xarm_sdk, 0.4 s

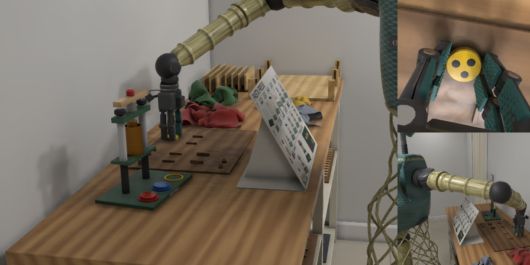R 524 -742 31, 0 0 -100, -74 -67 0, 41. Base. Camera 1359 1244 643, -41 -87 -27, -90 44 -4
arm.set_servo_cartesian([524.2, -742.0, 31.5, 179.9, 0.0, -48.0])
arm.set_gripper_position(314)
base.move(0.0, 0.0, 0.0)

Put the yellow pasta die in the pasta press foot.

arm.set_servo_cartesian([523.8, -745.0, 29.5, 179.9, 0.1, -48.0])
arm.set_gripper_position(239)
base.move(0.1, 0.0, 0.0)
